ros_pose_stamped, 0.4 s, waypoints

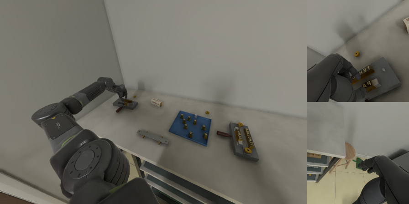R 319 -387 242, 0 0 -100, 100 0 0, 96, tips 15 -12 123, 21 106 124, 4 106 125, -13 107 122, -28 104 102. L 254 778 73, 3 2 -100, -80 -60 -3, 9, tips 15 -30 124, 15 -65 125, 7 -44 74, -10 -40 66, -21 -39 60. Base. Head 56 32. Camera 81 75 504, 44 70 -57, 82 -57 -7
right_pose: {position: {x: 0.3187, y: -0.3871, z: 0.2415}, orientation: {x: 0.706, y: 0.708, z: 0.000, w: 0.000}}
right_gripper: {position: 0.0960}
right_thumb: {thumb_x: 0.0150, thumb_y: -0.0120, thumb_z: 0.1231}
right_index: {index_x: 0.0211, index_y: 0.1056, index_z: 0.1242}
right_middle: {middle_x: 0.0039, middle_y: 0.1063, middle_z: 0.1253}
right_ring: {ring_x: -0.0125, ring_y: 0.1067, ring_z: 0.1216}
right_little: {little_x: -0.0282, little_y: 0.1044, little_z: 0.1022}
left_pose: {position: {x: 0.2541, y: 0.7782, z: 0.0727}, orientation: {x: -0.893, y: 0.449, z: -0.008, w: 0.015}}
left_gripper: {position: 0.0095}
left_thumb: {thumb_x: 0.0153, thumb_y: -0.0296, thumb_z: 0.1242}
left_index: {index_x: 0.0152, index_y: -0.0646, index_z: 0.1251}
left_middle: {middle_x: 0.0066, middle_y: -0.0436, middle_z: 0.0743}
left_ring: {ring_x: -0.0099, ring_y: -0.0402, ring_z: 0.0657}
left_little: {little_x: -0.0212, little_y: -0.0389, little_z: 0.0596}
base: {forward: 0.0000, left: 0.0000, turn_left: 0.000}
head: {pan: 0.969, tilt: 0.561}

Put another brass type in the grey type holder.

right_pose: {position: {x: 0.3186, y: -0.3873, z: 0.2417}, orientation: {x: 0.706, y: 0.708, z: 0.000, w: -0.001}}
left_pose: {position: {x: 0.2851, y: 0.6903, z: 0.0741}, orientation: {x: -0.769, y: 0.639, z: -0.012, w: 0.009}}
left_gripper: {position: 0.0091}
left_thumb: {thumb_x: 0.0152, thumb_y: -0.0295, thumb_z: 0.1242}
left_index: {index_x: 0.0150, index_y: -0.0644, index_z: 0.1250}
left_middle: {middle_x: 0.0065, middle_y: -0.0438, middle_z: 0.0743}
left_ring: {ring_x: -0.0099, ring_y: -0.0402, ring_z: 0.0656}
left_little: {little_x: -0.0210, little_y: -0.0388, little_z: 0.0597}
